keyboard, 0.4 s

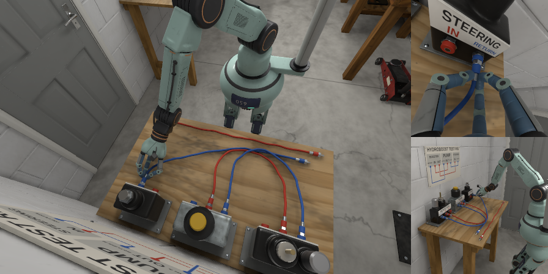R -292 680 241, -46 58 -67, -86 -12 49, 3, tips 0 -19 144, 5 3 147, -4 2 147. Base. Camera 1631, -7 86 50, 100 8 0

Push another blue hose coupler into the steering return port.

> d3 w10 z46
